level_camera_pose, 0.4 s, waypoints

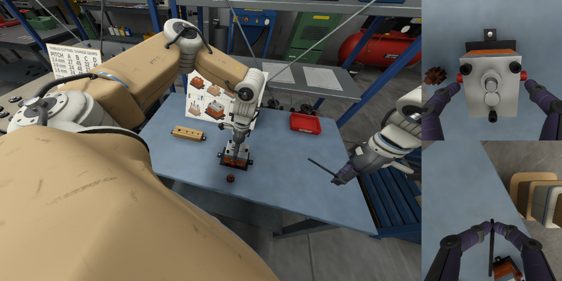R 388 407 177, 0 100 -4, -75 -3 -66, 0, tips 0 -7 145, 0 9 146. L 114 517 359, 2 100 -1, 27 0 96, 96, tips 0 57 146, 0 -55 146. Base. Head 46 51. Camera 599, 0 78 62, 100 0 0
R597602294500600496425497434000t500500500i500500500 L529629340502600499527500596096t500500500i500500500 B500500500 E500500

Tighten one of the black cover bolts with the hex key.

Rt500526484i500465477 L529626340502600499527500596097t500499500i500499500
